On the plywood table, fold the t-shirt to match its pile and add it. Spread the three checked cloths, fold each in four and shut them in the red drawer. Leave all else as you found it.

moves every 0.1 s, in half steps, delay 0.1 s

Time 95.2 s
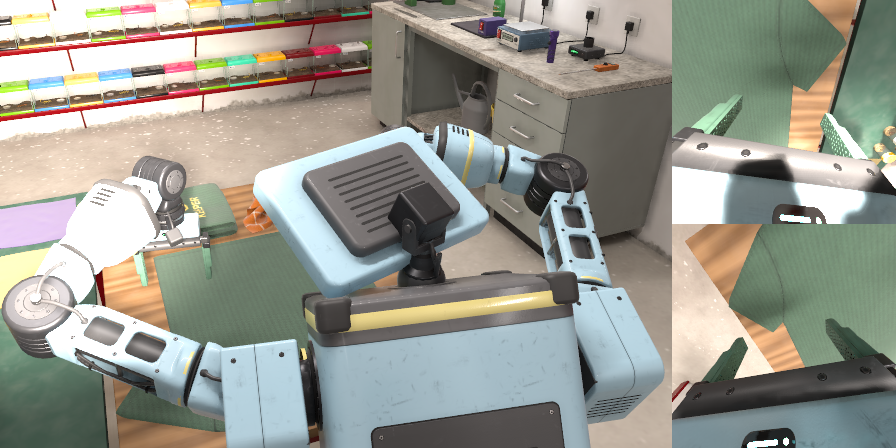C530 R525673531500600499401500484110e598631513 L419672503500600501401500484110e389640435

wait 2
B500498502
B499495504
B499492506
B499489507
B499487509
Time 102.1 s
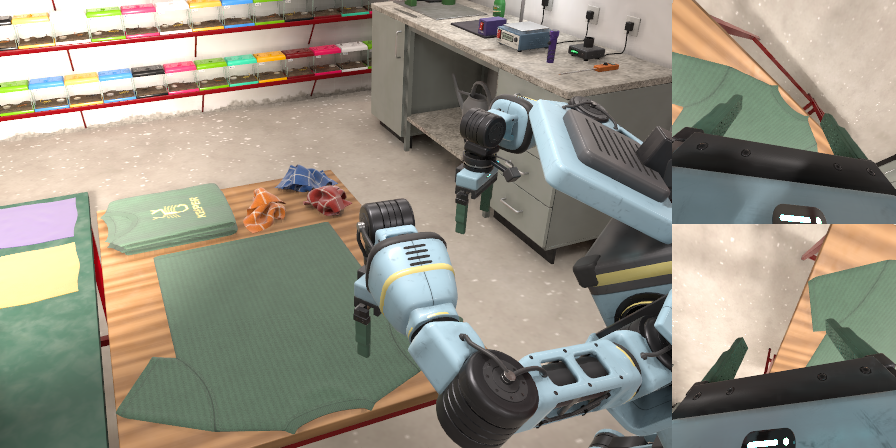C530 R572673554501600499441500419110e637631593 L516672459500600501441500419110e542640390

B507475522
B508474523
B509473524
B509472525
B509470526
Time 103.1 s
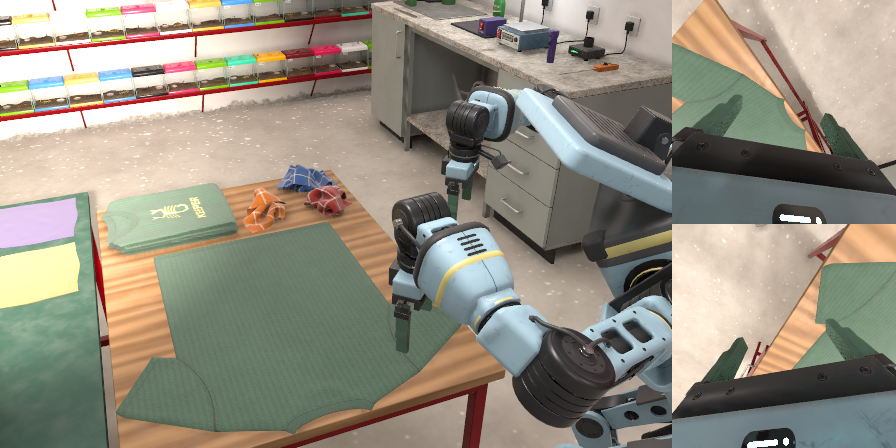C530 R565673567501600500458500409110e622631618 L530672463500600501458500409110e569640401

B512464532
B512463533
B512462534
B512461534
B512461534
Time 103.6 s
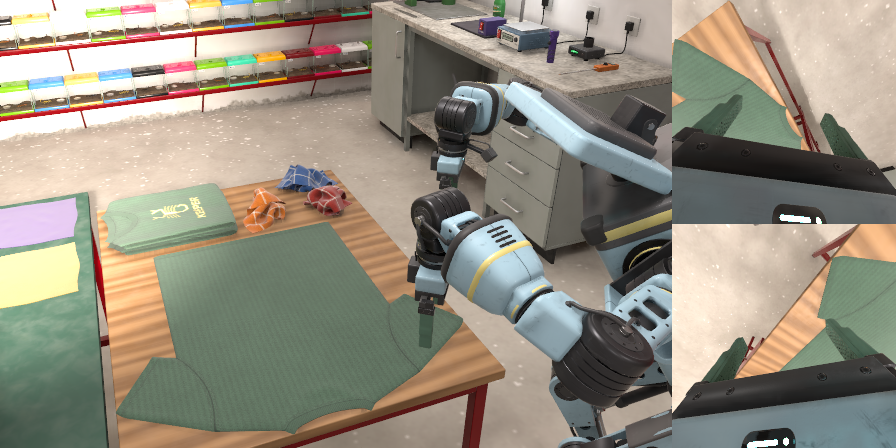C530 R560673574501600500470500405110e609631632 L538672467500600501470500405110e585640410

B513460535
B513460535
B513460535
B513460535
B513460535
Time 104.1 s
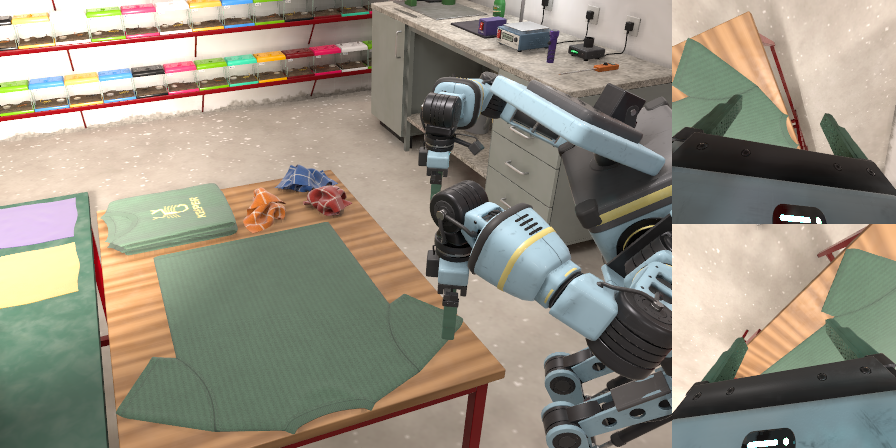C530 R554673582501600500483500402110e595631645 L546672472500600501483500401110e600640422

B513460535
B513460535
B513460535
B513461535
B512461534
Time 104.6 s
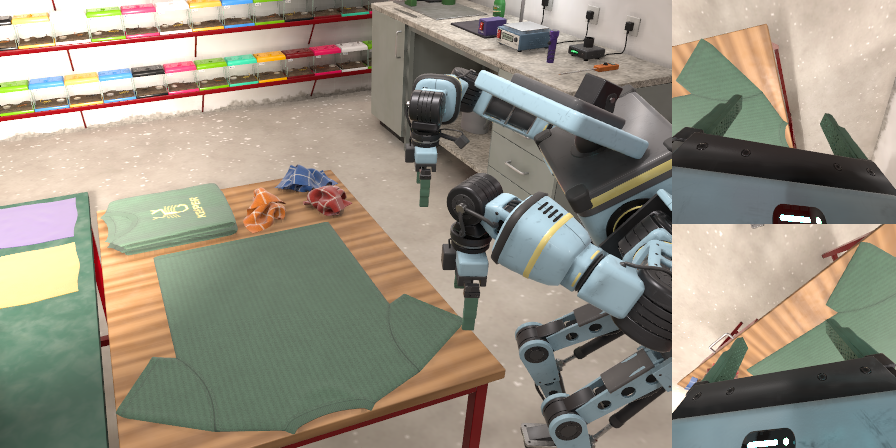C530 R547673587501600500495500400110e582631655 L553672477499600500495500400110e611640433

B512462533
B512463533
B512463533
B511464532
B511465530
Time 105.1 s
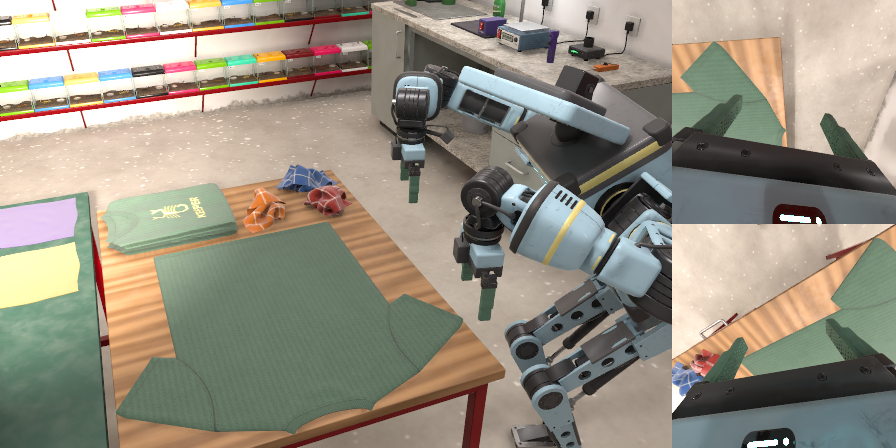C530 R540673592501600500507500400110e565631663 L559672484499600500507500400110e623640447

B511466529
B511467529
B510469528
B509470526
B509471525
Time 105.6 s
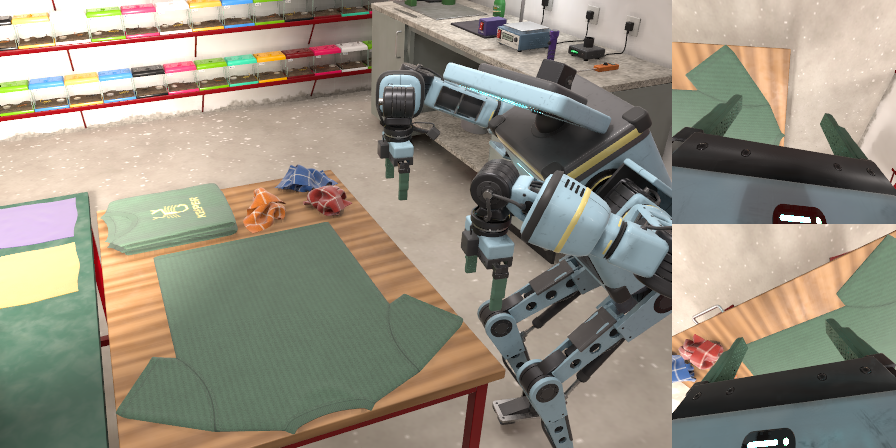C530 R532673596501600500519500402110e547631670 L564672491499600500519500402110e633640463

B509472524
B508474523
B507476521
B507477520
B506479519
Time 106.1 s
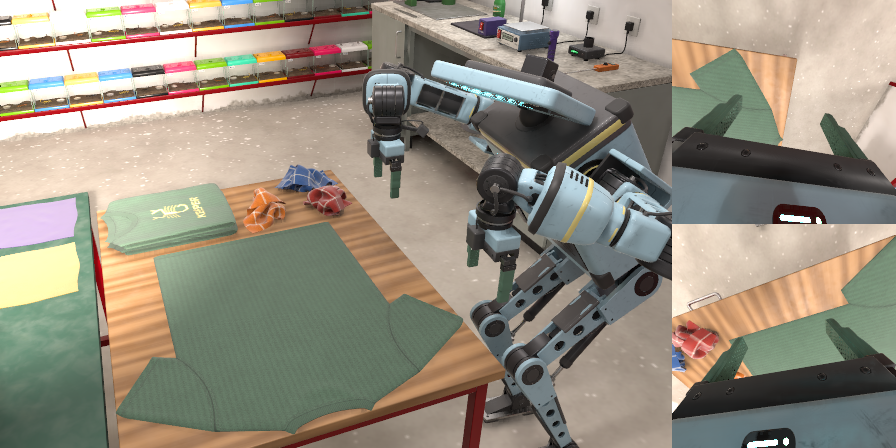C530 R526673598501600500527500404110e535631673 L568672496499600500528500404110e638640474

B506481517
B505482515
B505484514
B504486512
B504488510
